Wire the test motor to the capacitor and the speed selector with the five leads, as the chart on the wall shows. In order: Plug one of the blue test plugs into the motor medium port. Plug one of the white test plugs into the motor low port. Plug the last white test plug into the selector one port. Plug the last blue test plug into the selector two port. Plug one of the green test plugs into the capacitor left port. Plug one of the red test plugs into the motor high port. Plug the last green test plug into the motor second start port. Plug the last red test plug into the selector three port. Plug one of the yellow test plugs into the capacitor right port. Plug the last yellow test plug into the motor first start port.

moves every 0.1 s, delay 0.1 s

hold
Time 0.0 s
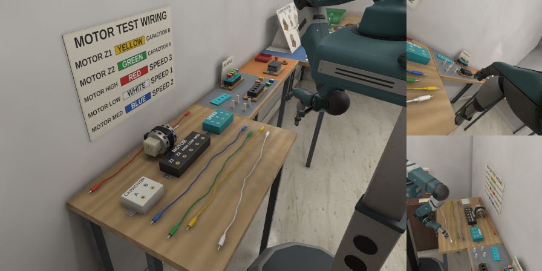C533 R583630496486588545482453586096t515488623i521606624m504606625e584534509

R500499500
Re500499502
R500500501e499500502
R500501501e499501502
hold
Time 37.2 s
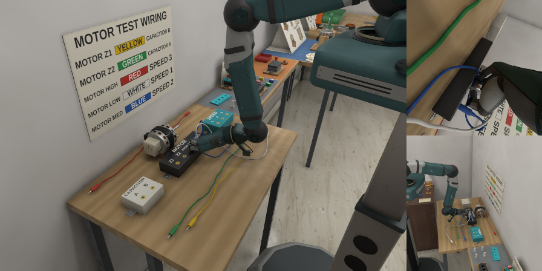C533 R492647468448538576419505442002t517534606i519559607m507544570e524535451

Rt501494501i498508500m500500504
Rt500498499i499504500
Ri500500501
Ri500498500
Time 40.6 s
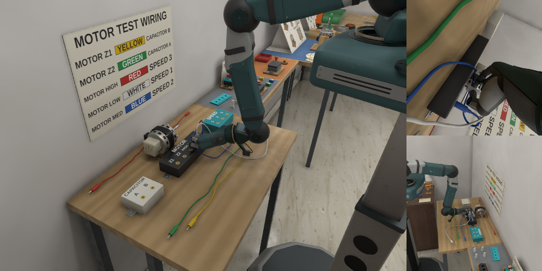C533 R491643468446534577418500442000t517536606i518556609m507544564e524535451

R501501500
R501503500
R501504500
R502505500
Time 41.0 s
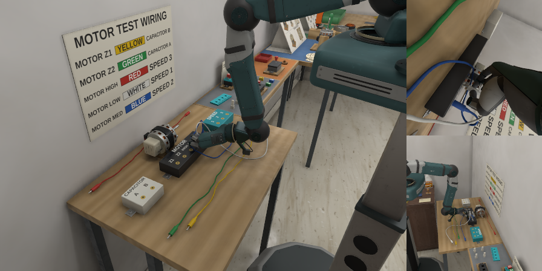C533 R491643468446534577418500442000t517536606i519556609m507545563e524535451

R502504500
R502504500
R502505500
R502505500
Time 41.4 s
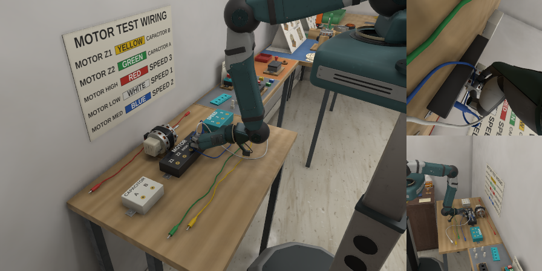C533 R491644468446534577418500442000t517536606i519556609m507545563e524536451

R502505500
R502505500
R502505500
hold
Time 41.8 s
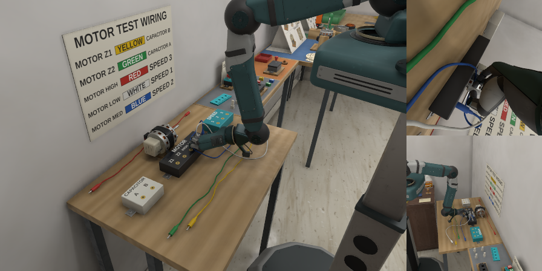C533 R491645468446534577418499442000t516536606i519556609m507545563e524537451

hold
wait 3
R501502500t504515491i503484489m500500501
R501501500t503507497i501493494m500499505
Rt502498500i499504498m500498508
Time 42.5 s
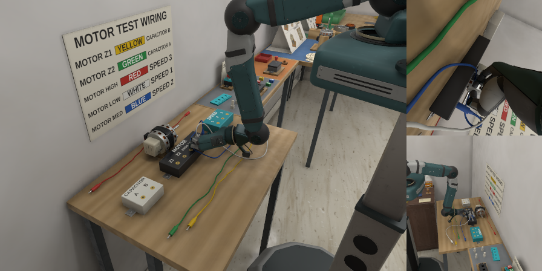C533 R491645468446534577418500442000t516536606i519556609m507545563e524537451

Rt501494502i499508499m499500506
R500500500t501492502i499508500m499500503
Rm500500502
R500500500t501498499i500502500m500500502
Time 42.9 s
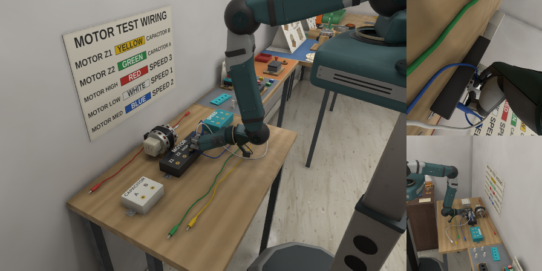C533 R491645468446534577418500442009t517530608i518564608m506544570e524537451

Rt500500499m500500502
R500500500t500501499i500499500m500500503
R499496501m500500502
R499493501m500500502
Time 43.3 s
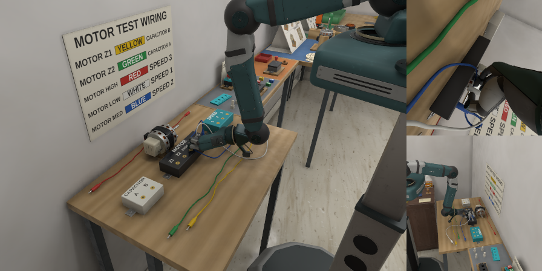C533 R491645468446534577418500442009t518529607i518564608m506544574e524536451

R499495501
hold
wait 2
Rt500505500i501495500
hold
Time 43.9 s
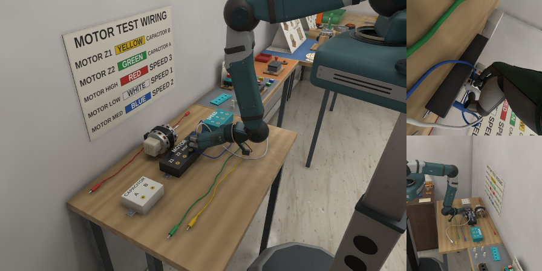C533 R491644469446534577418500442009t518530607i518564608m506544574e524535452

Ri501495500
Ri500495500
Rt500497500i500495500
Rt500497499i500499499
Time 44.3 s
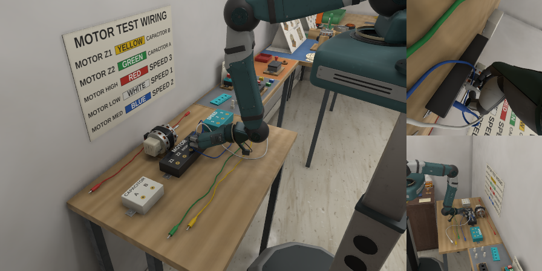C533 R491644469446534577418500442002t517534607i518558608m506544574e524535452

Rt501503497i501496497m500500499
Rt501509495i502492494m500500497
Rt501512494i502489493
Rt501510495i502490494m500500497
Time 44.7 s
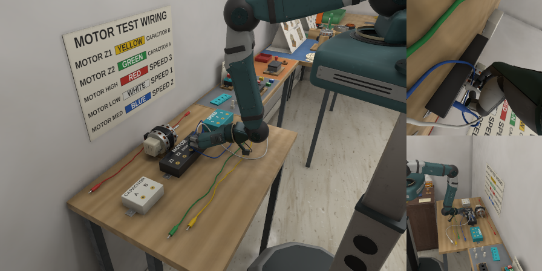C533 R491644469446534577418500442000t518534605i519556607m506544573e524535452

Rt501511496i502489495m500500497
Rm500500497
R501500500i501488494m500500497
Rt501510495m500500497
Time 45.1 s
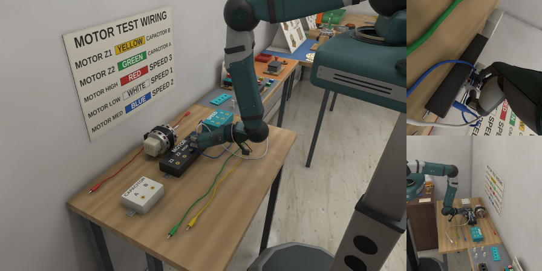C533 R491643469446534577418500442000t518535606i521556608m506544569e524535452

hold
R501499500t501514492i502485490m500500497
R501497500t502515491i503485489m500500497
Rt502517491i503483489
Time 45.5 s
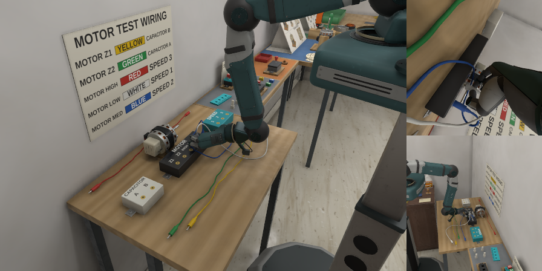C533 R491643469446534577418500442000t518535606i519556608m506544566e524535452

R501500501m500501498
R501502501
R501503500500500500500
R501504500
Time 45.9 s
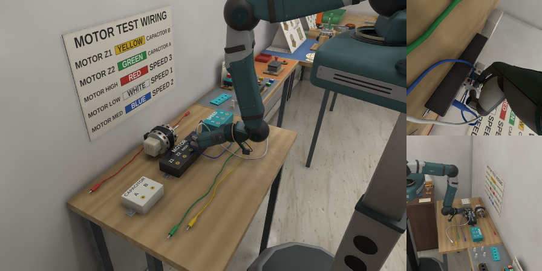C533 R491643469446534577418500442000t518536606i519556608m506545563e524535452

R502504500
R502505501
R502505501
R501506500
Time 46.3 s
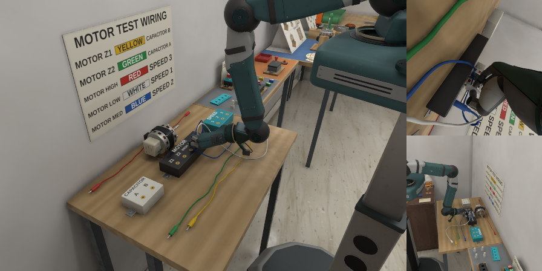C533 R491644469446534577418500443000t517536606i519556608m506545563e524536452

R501507500
R502507500
R502507501
R501506501
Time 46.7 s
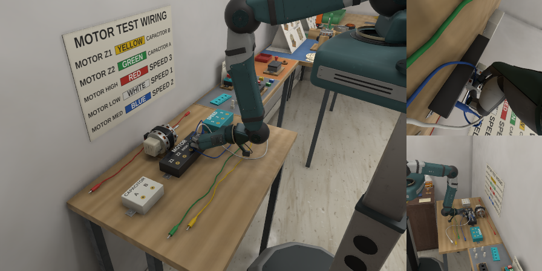C533 R491645469446534577418499443000t517536606i519556608m506545563e524537452

hold
hold
R501503500t502508496i502490495
R501501500t501500500i500499500
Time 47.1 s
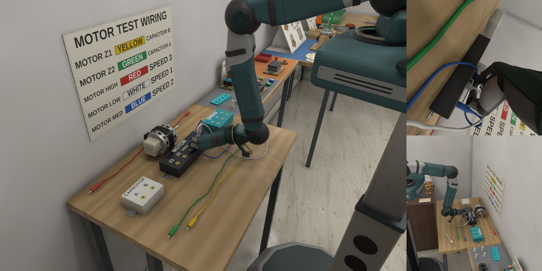C533 R491645469446534577418499443000t517536605i519556608m506545563e524537452

R500501500t500498500i500502500
R500501500t499496502i499504500
Rt500494501i499507499m500499503
Rt500493501i499507499m500499506
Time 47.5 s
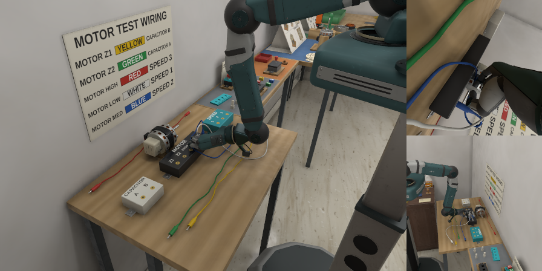C533 R491645469446534577418500443004t517533607i518560608m506545563e524537452

Rt501498499i500504499
Ri500501500m500500506
R501499499i500499500m500500505
R504493494500499500500t500501500m500500505
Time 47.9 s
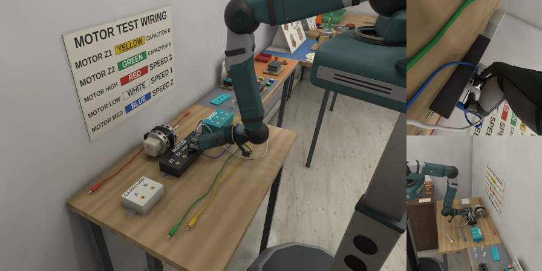C533 R491645469446534577418500442009t518530606i518565608m506544570e524537452

R508485489500498500500
R511475489500498500500
R515470492498500499500
R528480501493504497500
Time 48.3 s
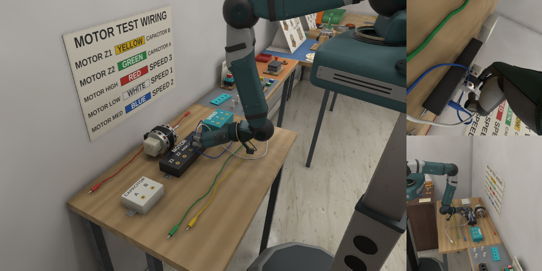C533 R495637465444535575420500441009t518530606i518564608m506544574e522528450

R543494511489510496500
R550505520486515495500
R552511526485518494500
R551513529485521495500
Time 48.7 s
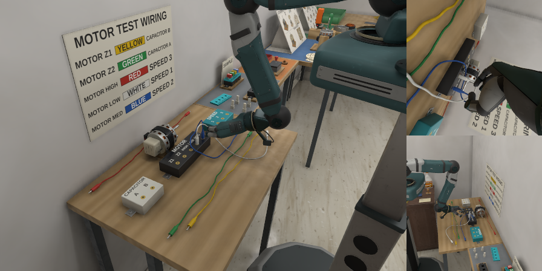C533 R514636470459552575411497454009t517530606i518564608m506544574e526526461

R551513531485523496500
R550513532485524496500
R549513532485525497500
R548513531486526498500
